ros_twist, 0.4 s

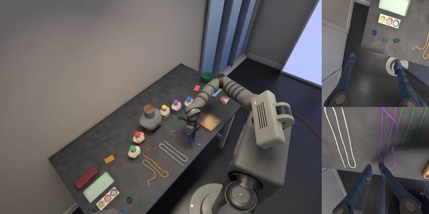R 359 -97 907, -12 18 -98, -6 -98 -17, 22. L 451 544 1068, 18 -3 -98, -15 -99 0, 124. Camera 158 538 1999, 37 -55 -75, -87 -49 -7

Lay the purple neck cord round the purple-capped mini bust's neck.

right_twist: {linear: {x: -0.010, y: 0.000, z: -0.008}, angular: {x: 0.00, y: 0.00, z: 0.00}}
right_gripper: {position: 0.022}
left_twist: {linear: {x: 0.000, y: 0.000, z: 0.000}, angular: {x: 0.00, y: 0.00, z: 0.00}}
left_gripper: {position: 0.124}
